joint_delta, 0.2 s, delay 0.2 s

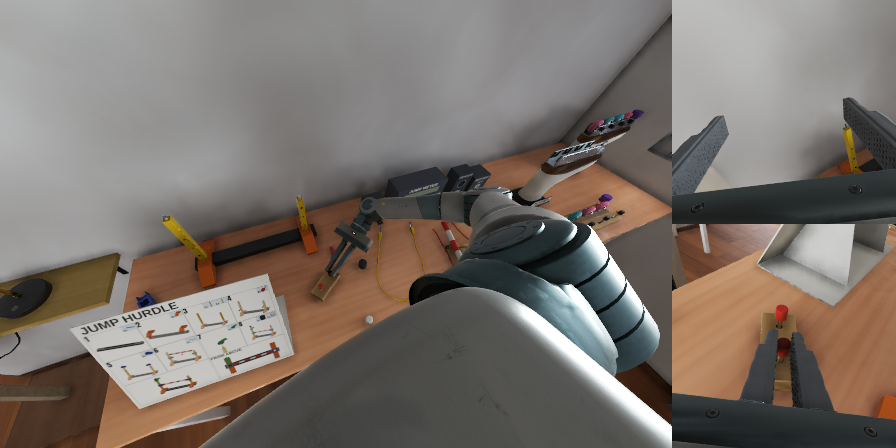R joints 28 55 -63 88 -54 65 -108, 407 -222 62, -25 84 -47, 96 29 0, 14. L joints 0 54 60 123 -74 76 -23, 454 492 617, 83 -54 -13, -55 -82 -16, 128. Torso joints 825. Base. Head -34 53. Camera 115 -41 783, 50 -34 -80, -56 -83 0

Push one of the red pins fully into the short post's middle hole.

R518523500541506496532486 L500499500500500500500500 B500500500 E501500
